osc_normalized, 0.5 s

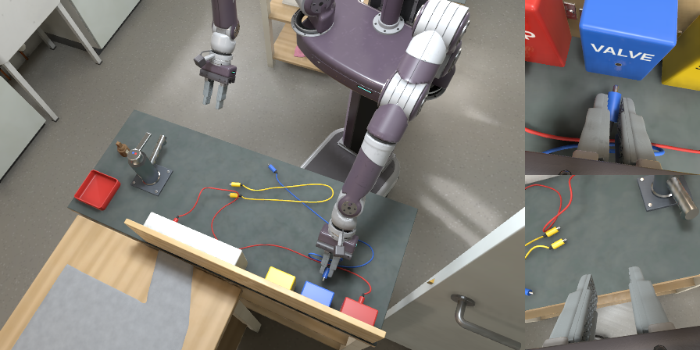R 433 -277 186, 62 17 -76, 25 -97 -1, 34. L 588 283 62, 59 18 -79, 29 -96 0, 13. Base. Camera 828 395 1163, -28 -36 -89, -66 75 -9

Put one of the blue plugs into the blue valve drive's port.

[0.000, 0.000, 0.000, 0.000, 0.000, 0.000, 0.27, 0.098, 0.035, -0.034, 0.008, -0.010, 0.002, 1.00, 0.000, 0.000, 0.000]
